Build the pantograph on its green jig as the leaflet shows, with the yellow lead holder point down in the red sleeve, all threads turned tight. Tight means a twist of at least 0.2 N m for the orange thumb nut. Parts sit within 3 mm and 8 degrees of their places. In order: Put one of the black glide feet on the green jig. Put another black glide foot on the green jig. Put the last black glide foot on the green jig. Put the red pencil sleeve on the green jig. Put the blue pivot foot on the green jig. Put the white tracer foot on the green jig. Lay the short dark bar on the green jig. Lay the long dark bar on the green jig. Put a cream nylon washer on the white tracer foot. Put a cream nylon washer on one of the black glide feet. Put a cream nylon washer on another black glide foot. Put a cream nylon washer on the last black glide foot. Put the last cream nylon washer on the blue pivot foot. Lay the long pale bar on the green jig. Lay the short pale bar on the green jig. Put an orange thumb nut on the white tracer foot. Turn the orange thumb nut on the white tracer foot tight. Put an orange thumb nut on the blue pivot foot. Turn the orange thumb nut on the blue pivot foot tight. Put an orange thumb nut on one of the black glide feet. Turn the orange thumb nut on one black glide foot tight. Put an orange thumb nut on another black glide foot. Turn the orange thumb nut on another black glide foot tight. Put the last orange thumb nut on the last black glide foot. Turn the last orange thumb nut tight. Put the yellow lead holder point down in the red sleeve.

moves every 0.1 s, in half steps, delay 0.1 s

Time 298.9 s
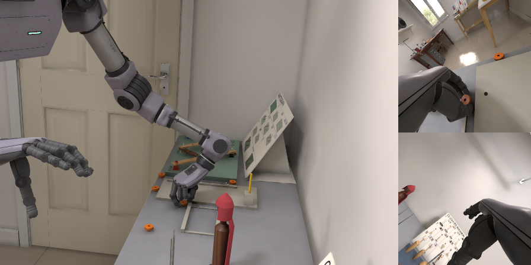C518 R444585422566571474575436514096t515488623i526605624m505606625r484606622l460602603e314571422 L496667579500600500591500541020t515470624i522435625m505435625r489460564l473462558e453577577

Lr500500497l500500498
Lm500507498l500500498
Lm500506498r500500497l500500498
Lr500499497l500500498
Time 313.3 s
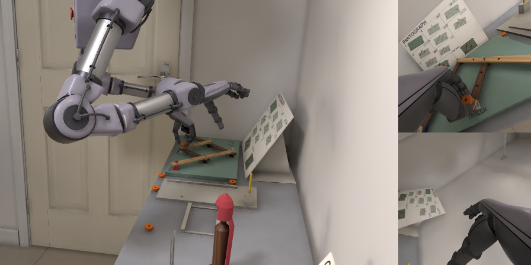C518 R526585570565571527544436563096t515488623i526605624m505606625r484606622l460602603e433571479 L490655692499600500400499510019t515470624i522436625m505437625r488457556l472460551e396582665

L499500502496606498500t501485496i499509498
L499500502496606500500i499509497
L499500502497608501500t501486496
L501500503497606501500t500488496m500506498
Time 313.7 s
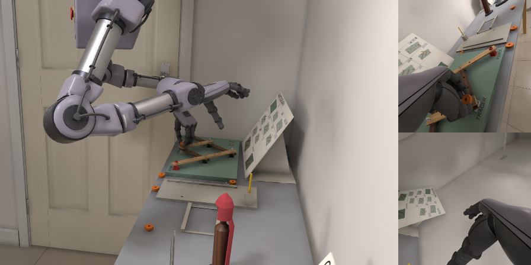C518 R526585570565571527544436563096t515488623i526605624m505606625r484606622l460602603e433571479 L490655692500600500434500575019t515469624i522435625m505436625r488457556l472460551e408580678

L501500503497606501500i499508498m500505498
L502500501499606502500
L500500500499600502500t501487496m500506498
L501498498499564502500t501486495i499510497m500507497
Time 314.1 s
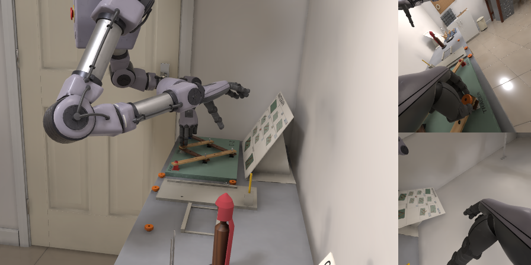C518 R526585570565571527544436563096t515488623i526605624m505606625r484606622l460602603e433571479 L490655693501600500504500600019t515469624i522435625m505436625r488457556l472460551e430583676

L500498500501526503500
hold
Lt502484495
Lt501486496i499508498m500506498
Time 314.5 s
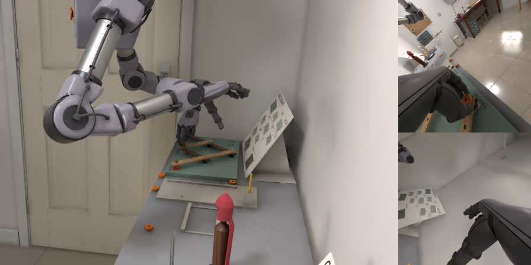C518 R526585570565571527544436563096t515488623i526605624m505606625r484606622l460602603e433571479 L490655692500600499533501594019t515470623i522436625m505437624r488457556l472460551e439584672

Lt500495499i500503499m500502499
L501500498502492501500t500501500i500499500m500499500
L501500498502456501500
L500500500502418501500t500501500i500499500m500499500
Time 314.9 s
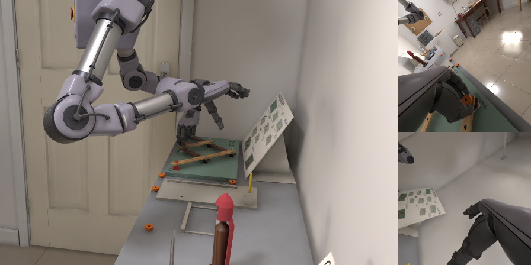C518 R526585570565571527544436563096t515488623i526605624m505606625r484606622l460602603e433571479 L490655692500600500531500595020t515471624i522435625m505436625r488457556l472460551e439584672

L495500502500398500500i500499500m500499500
L498500499499396497500t500501500i500498500m500499500
L499500497499392497500m500499500
L498500499501392498500i500499500
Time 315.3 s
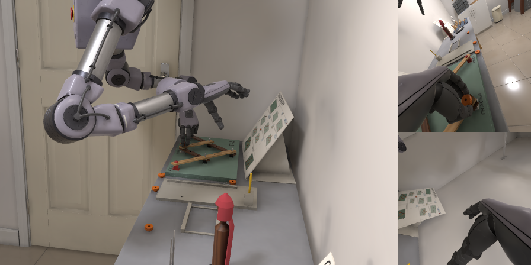C518 R526585570565571527544436563096t515488623i526605624m505606625r484606622l460602603e434571479 L490655692499600501467499594024t514472624i522433625m505434625r488457556l472460551e420582678

L498500499501392498500m500499500r500501502l500501502
L499500497501394498500m500499500r500502504l500501503
L500500496502392496500l500501503
L502500496502396496500
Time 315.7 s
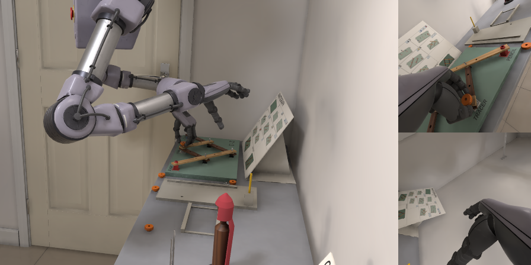C518 R526585570565571527544436563096t515488623i526605624m505606625r484606622l460602603e434571479 L490655692498600500410498544025t514473624i522432625m505433625r488458558l472461552e400580674

L502498496502394496500r500500501
L503498497503396499500t500501500r500500501l500500501
L502500496504394500500r500500502l500501502
L503500497504392500500r500501502l500501502
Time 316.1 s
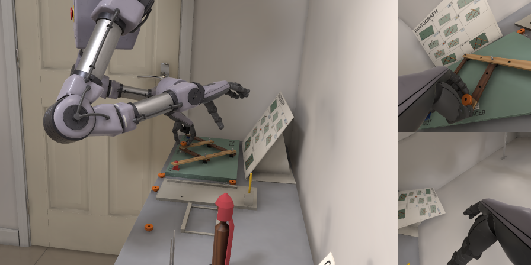C518 R526585570565571527544436563096t515488623i526605624m505606625r484606622l460602603e433571479 L490655692499600499405499470025t514473624i522432625m505432625r488459560l473461554e395585654

L503500499504392500500
L504500502504394502500
L504500500502394501500
L504498500502394501500i500499500r500500501l500500501
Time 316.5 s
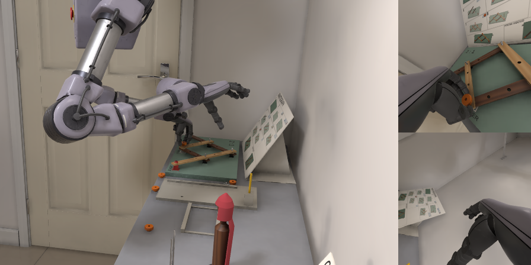C518 R526585570565571527544436563096t515488623i526605624m505606625r484606622l460602603e433571479 L490655692499600499452499412026t514473624i522432625m505432625r489460562l473462556e406590637

L502498501504394502500t501501501r500500502l500500502
L502500501504394502500m500499500r500500503l500500502
L502500501501394503500r500500503l500500502
L502498501501394503500
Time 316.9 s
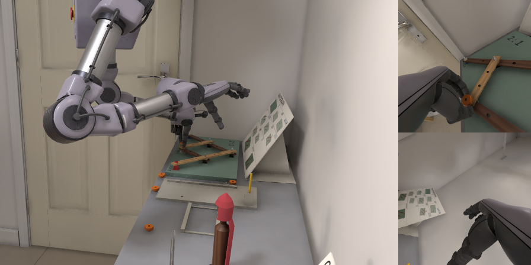C518 R526585570565571527544436563096t515488623i526605624m505606625r484606622l460602603e433571479 L490655692501600500527499404028t515474624i522432625m505432625r489460564l473462558e424592633

L501498503501394503500
L501498503501402503500l500500501
L501498503498436504500
L500498500498476504500
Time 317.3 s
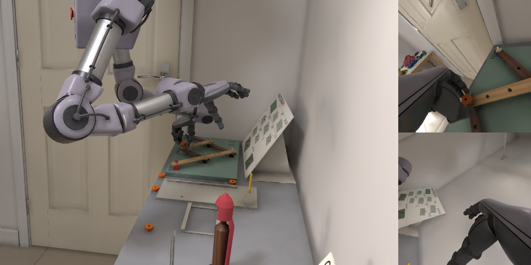C518 R526585570565571527544436563096t515488623i526605624m505606625r484606622l460602603e433571479 L491655692501600501585500448028t515475625i522431625m505431625r489460566l473462559e442591641

hold
hold
Lt500498500i500502500m500501500
L502498501499502497500t500495500i500505500m500504500
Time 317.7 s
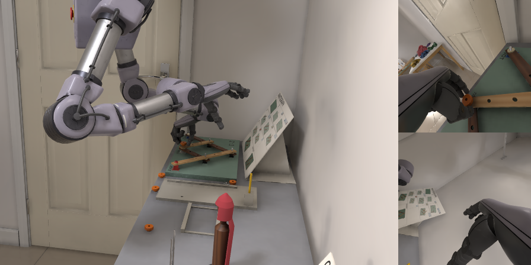C518 R526585570565571527544436563096t515488623i526605624m505606625r484606622l460602603e433571479 L491655692499600500590501457028t515475625i522431625m505431625r489460566l473462560e444590642

hold
L498500499500508500500t500498500i500501500m500500501
L498502499500542500500t501487496i500505498m500504498r500500499l500500498
L498502499500582500500t502478492i499510496m500509496r500500497
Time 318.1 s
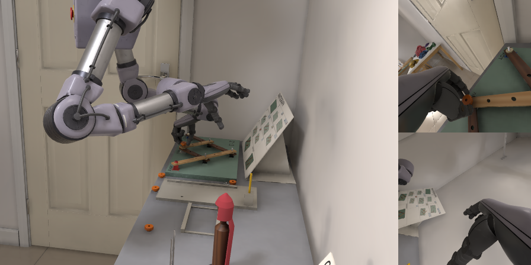C518 R526585570565571527544436563096t515488623i526605624m505606625r484606622l460602603e433571479 L491655692500600500589500455022t515472625i522434626m505434625r489460566l473462560e444590642

L497502497500602500500t502477491i499512496m500510495l500500497
L499500497501606498500t502477492i499514496m500511496r500500497
L500500500501606498500t502477491i499515495r500500497l500500498
L497500501503606499500m500511496l500500498
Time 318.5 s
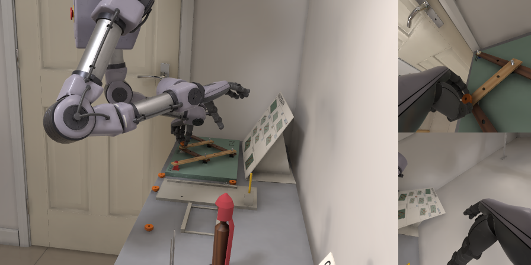C518 R526585570565571527544436563096t515488623i526605624m505606625r484606622l460602603e434571479 L491655691500600499543499410018t516468623i522434625m505435624r489460563l473462557e429592634

L498500499501606498500i499514496r500500497l500500498
L498500499501604498500t502479492i499513496m500509496r500499497l500500498
L497500501499604497500t502480493i499512497m500509497l500499498
L497500501499606497500t501482494m500508497r500499498l500499498
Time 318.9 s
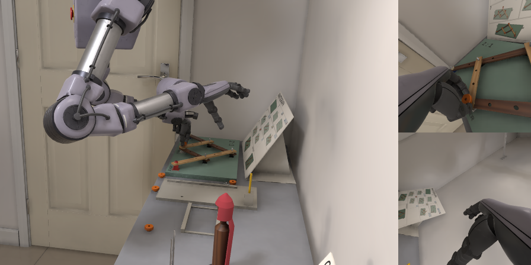C518 R526585570565571527544436563096t515488623i526605624m505606625r484606622l460602603e434571479 L490655691499600500468499405018t515468624i522435625m505436624r488459559l473462554e410591634

L497500501499608497500t501483494i499511497r500499498l500499498
L497500501499604497500t501484495m500507497l500499498
L499500502499604497500t501486496i499510498m500506498r500499499
L499500502498606499500i499509497l500499499
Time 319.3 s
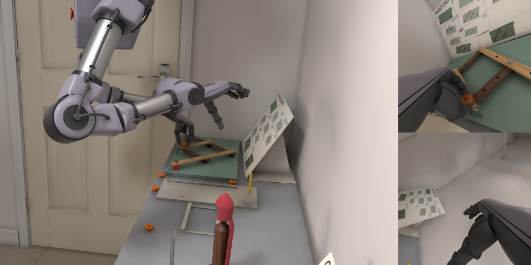C518 R526585570565571527544436563096t515488623i526605624m505606625r484606622l460602603e434571479 L490655691499600500412500453018t515468624i522435625m505436625r488458556l472461552e397587648

L499500502498604499500t501486496m500505498
L499500502498608499500t501487496i499508497
L499500502498606499500t501488496i499507498
L500500500496604500500t501486495i499508498
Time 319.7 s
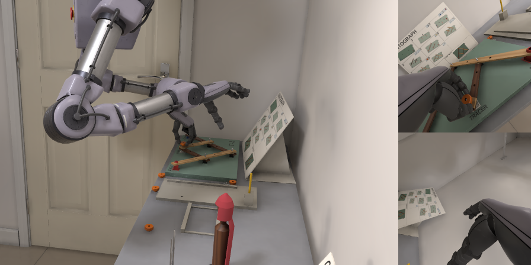C518 R526585570565571527544436563096t515488623i526605624m505606625r484606622l460602603e433571479 L490655692500600501404499528019t515469624i522435625m505436624r488457556l472460551e397581670

L502500501496608500500t502483495i499510498m500507498
L501500503497608501500t502480493i499511497m500508497
L502500501497608501500t502479493i499512496
L500500500499608502500t502481494
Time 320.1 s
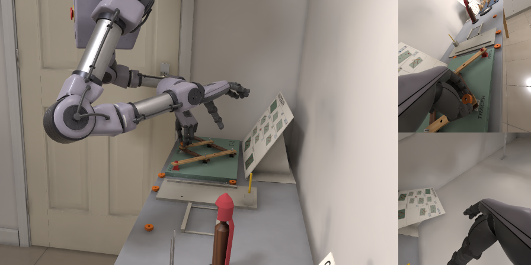C518 R526585570565571527544436563096t515488623i526605624m505606625r484606622l460602603e433571479 L490655692501600501449500586018t515468624i522435625m505436625r488457556l472460551e413581679

L501500498499604502500t502482494
L501500498499598502500
L503498499498562504500t502483494i499510497m500507497
hold
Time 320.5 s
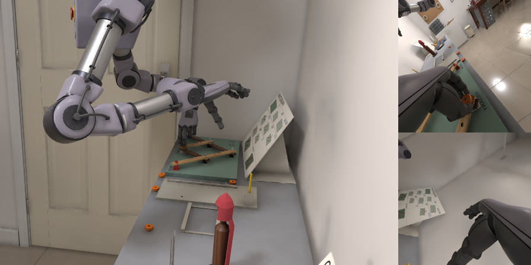C518 R526585570565571527544436563096t515488623i526605624m505606625r484606622l460602603e433571479 L490655692502600500522500598018t515469624i522435625m505436624r488457556l472460551e435584674

L498500499501504503500
Lt501489497i499507498m500504499
Lt501488497i499508498
hold
